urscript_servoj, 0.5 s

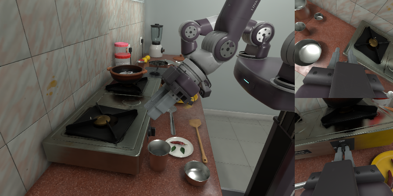R joints -7 75 17 118 6 -94 3, 471 -162 84, 91 0 -42, 0 -100 0, 11. L joints 21 6 36 118 1 -25 0, 465 347 281, 66 26 -71, 37 -93 0, 28. Torso joints 866. Base. Camera 415 739 511, 14 -88 -44, -99 -17 2
servoj([-0.1250, 1.3042, 0.2925, 2.0541, 0.1120, -1.6422, 0.0592]) # right
rq_move(225) # right
servoj([0.3691, 0.1103, 0.6211, 2.0551, 0.0144, -0.4292, -0.0033]) # left
rq_move(179) # left
set_torso([0.866])
set_base([0.000, 0.000, 0.0000])

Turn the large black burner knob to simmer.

servoj([-0.2199, 1.3421, 0.2967, 2.0027, 0.2920, -1.6703, -0.1490]) # right
rq_move(232) # right
servoj([0.3665, 0.1125, 0.6205, 2.0524, 0.0199, -0.4277, -0.0068]) # left
set_base([0.000, 0.000, 0.0001])
